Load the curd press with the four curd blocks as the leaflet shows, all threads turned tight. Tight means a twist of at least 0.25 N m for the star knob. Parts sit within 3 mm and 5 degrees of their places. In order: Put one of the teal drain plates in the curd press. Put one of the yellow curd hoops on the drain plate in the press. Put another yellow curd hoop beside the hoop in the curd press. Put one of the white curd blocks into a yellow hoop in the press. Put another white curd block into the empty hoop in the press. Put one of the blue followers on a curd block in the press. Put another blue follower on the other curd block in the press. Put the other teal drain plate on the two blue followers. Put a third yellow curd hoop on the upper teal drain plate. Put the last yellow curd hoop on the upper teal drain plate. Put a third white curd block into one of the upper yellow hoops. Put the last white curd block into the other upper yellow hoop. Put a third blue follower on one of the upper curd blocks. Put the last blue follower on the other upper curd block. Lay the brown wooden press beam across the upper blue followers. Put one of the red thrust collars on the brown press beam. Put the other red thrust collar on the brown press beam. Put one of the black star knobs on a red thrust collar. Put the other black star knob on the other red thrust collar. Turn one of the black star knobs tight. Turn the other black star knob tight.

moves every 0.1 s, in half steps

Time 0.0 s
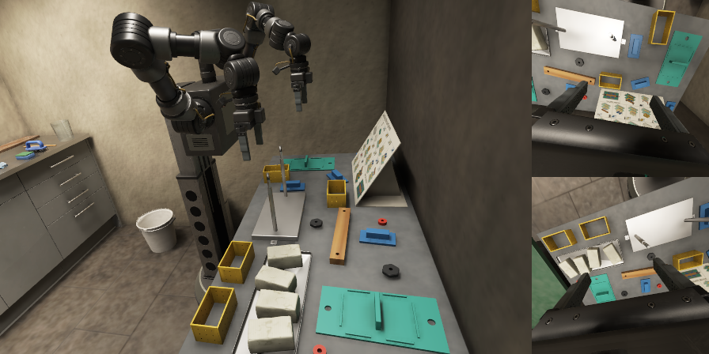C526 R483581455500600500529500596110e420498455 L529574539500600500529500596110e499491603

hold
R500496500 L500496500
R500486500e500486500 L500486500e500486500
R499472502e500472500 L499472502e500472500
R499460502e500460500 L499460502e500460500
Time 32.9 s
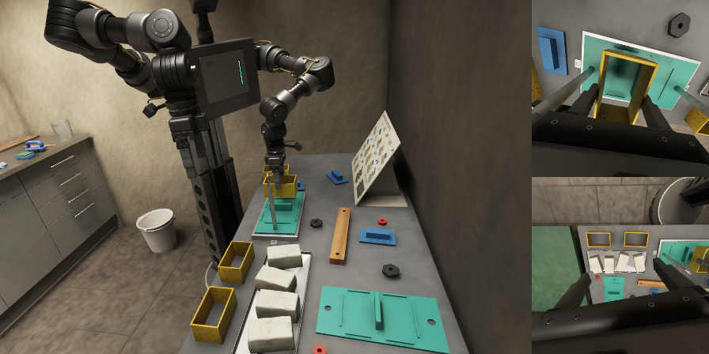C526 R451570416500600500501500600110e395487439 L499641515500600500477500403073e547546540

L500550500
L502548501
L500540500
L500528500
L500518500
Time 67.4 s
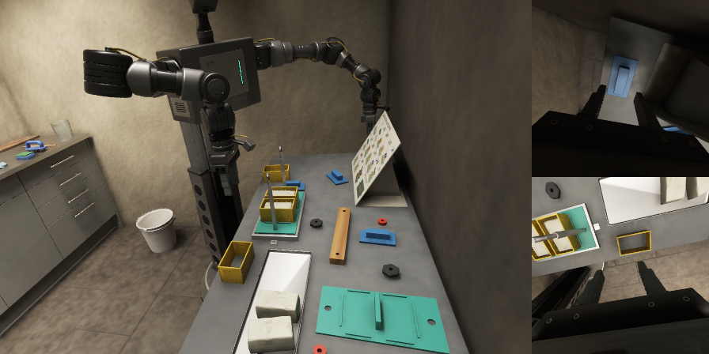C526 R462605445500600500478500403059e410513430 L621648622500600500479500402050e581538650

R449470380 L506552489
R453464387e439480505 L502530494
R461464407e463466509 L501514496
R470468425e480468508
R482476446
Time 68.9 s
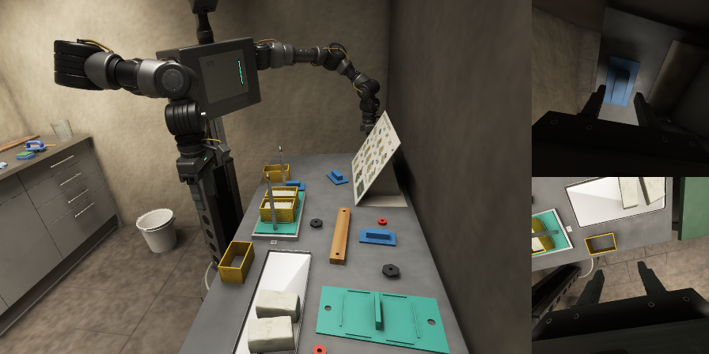C526 R451595416500600500478500403059e395507432 L619659622500600500478500402050e582544646

L492554504
L497548501
L500532500
L498516499
L500506500
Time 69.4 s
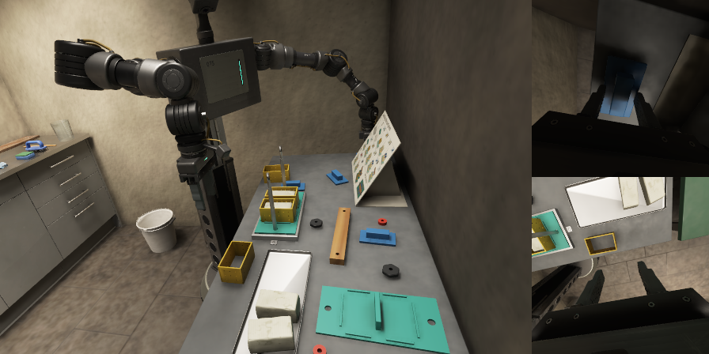C526 R451595416500600500478500403059e395507432 L619668622500600500477500403050e582551642

hold
L500500500
hold
hold
L500498500500500500466
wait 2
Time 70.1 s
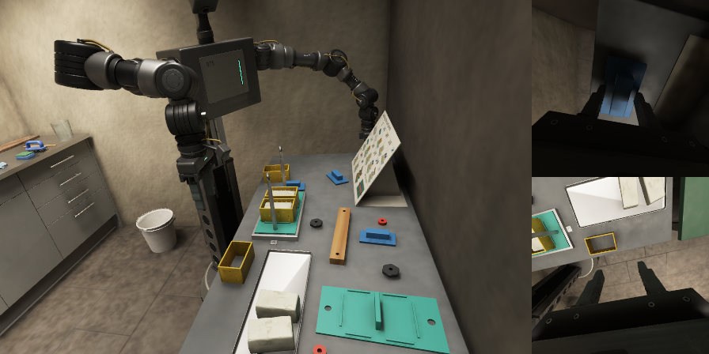C526 R451595416500600500478500403059e395507432 L619668622500600500477500403045e582551642

hold
hold
hold
L500498500
L500492500
L500476500
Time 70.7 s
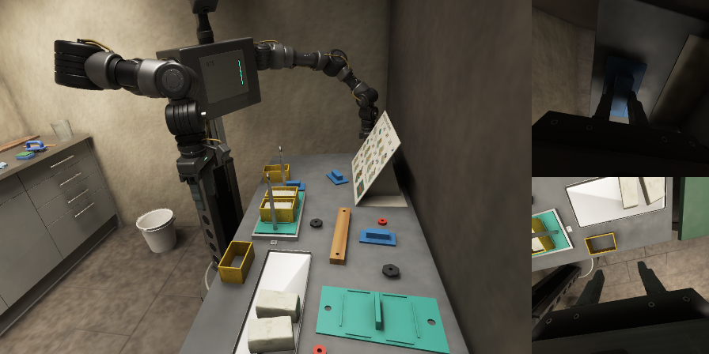C526 R451595416500600500478500403059e395507432 L619667622500600500477500403025e582551642

L498454499
L497428501
L497404503
L492386504e492432550
L488374504
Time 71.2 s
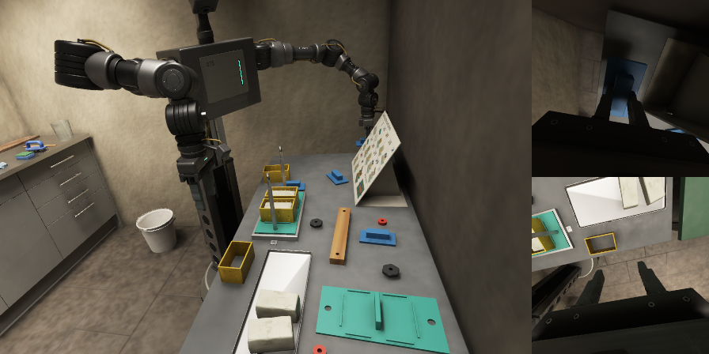C526 R451595416500600500478500403059e395507432 L618647622501600500477500403025e581538652

L473372504
L456376500
L435394487
L412416466
L398440445
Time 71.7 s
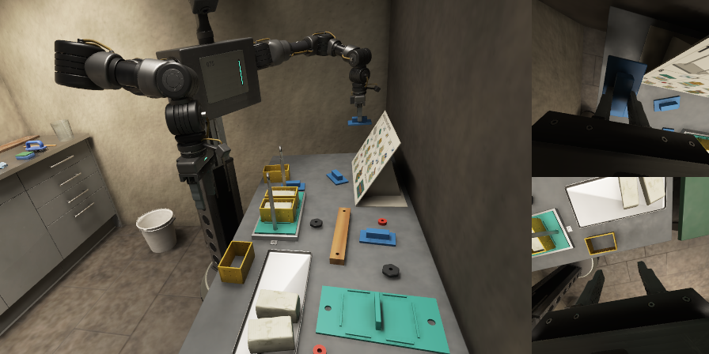C526 R451595417500600500478500403059e395507432 L605619620501600500477500403025e573529667

L398454428501498503500
L399462418e522478459
L401466412e532468441
L404466409e537458420
L403468406e539446395
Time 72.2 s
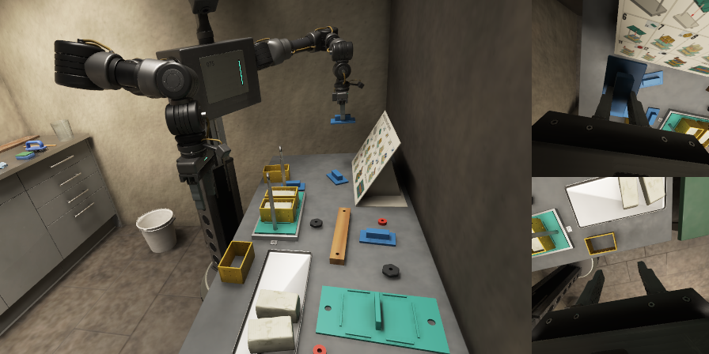C526 R451595416500600500478500403059e395507432 L580608599501600500478500403025e579522656

L403468404e536442379
L406470403e530446367
L406472401e520454353
L405472399e510458345
L406474401e496462343
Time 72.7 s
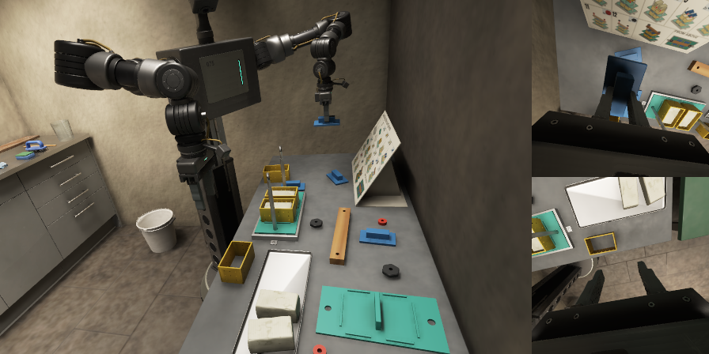C526 R451595416500600500478500403059e395507431 L556601574501600500478500403025e586509621

L405476401e480460339
L406480401e467462346
L406480401
L406482401
L406488403
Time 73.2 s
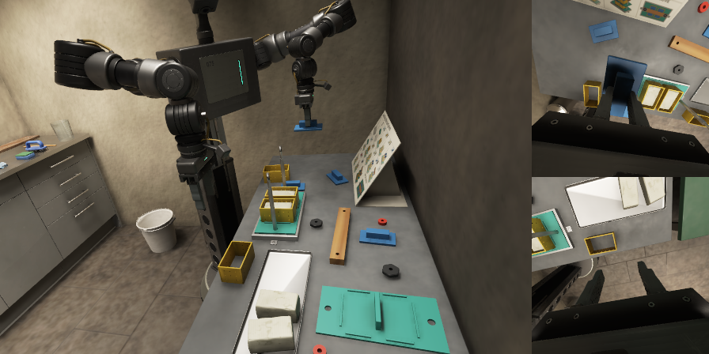C526 R451595416500600500478500403059e395507432 L532595548500600501478501403025e576501581

L408496404
L407506406e423502384
L410526411e420518391
L416550417e422544398
L429578430e434568413
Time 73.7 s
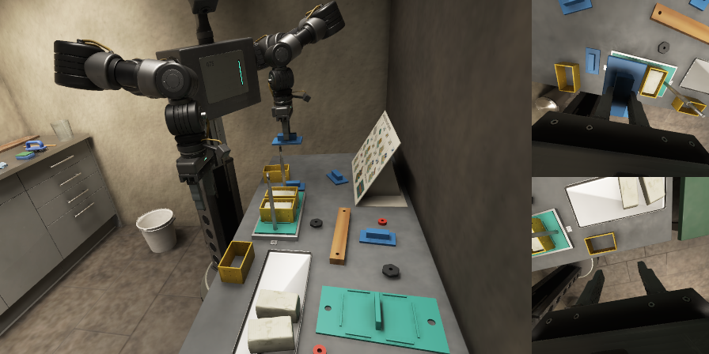C526 R451595416500600500478500403059e395507432 L509600524500600501478501403025e557504551

L446602446e446588429
L465614465
L480616478
L491606491
L497584497
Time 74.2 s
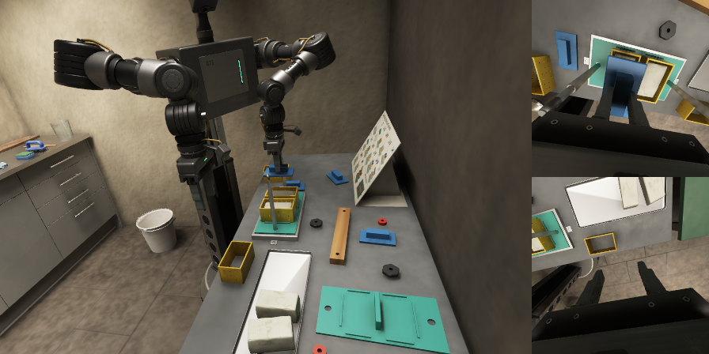C526 R451595416500600500478500403059e395507431 L499628515500600501478501403025e547528538

L500558500
L502534501
L504516501
L502506501
hold
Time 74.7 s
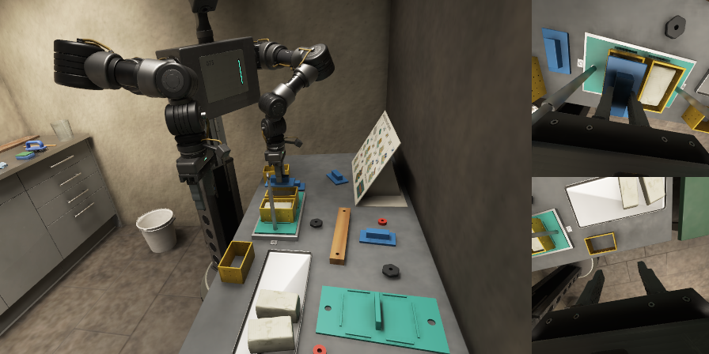C526 R451595416500600500478500403059e395507431 L499637515500600500477500403025e546535538

hold
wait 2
L499504502
L499510502
L500522500
L500530500
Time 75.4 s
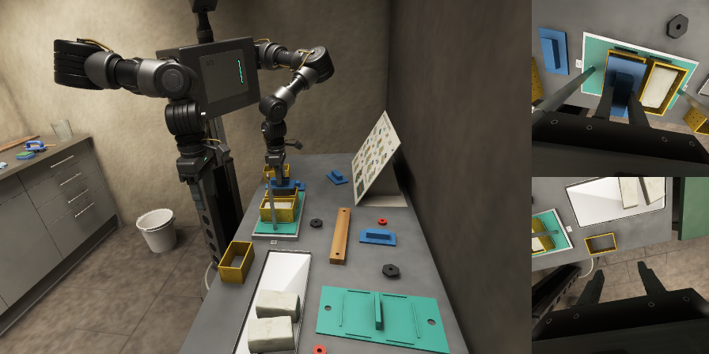C526 R451595416500600500478500403059e395507431 L499640515500600500478500403025e545537538

L499538502
L499538502
L500532500
L500522500
L499512502
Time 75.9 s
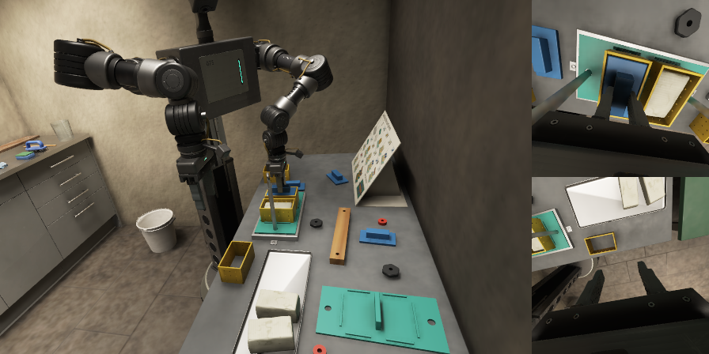C526 R451595416500600500478500403059e395507431 L499648515500600500478500403025e544544538

L499506502
hold
hold
L500502500500500500525
hold
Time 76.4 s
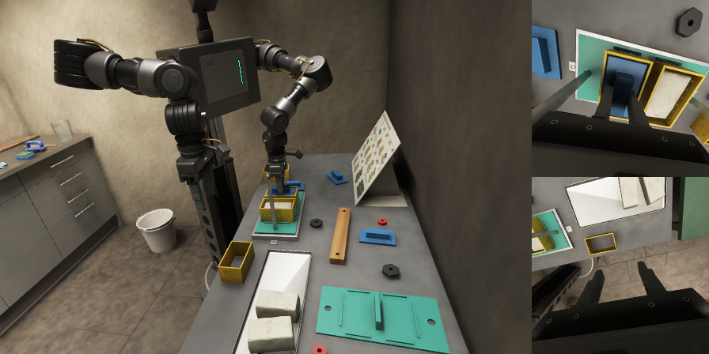C526 R451595416500600500478500403059e395507431 L499649515500600500478500403032e544545538

hold
hold
L500498500
L500494500
L500486500
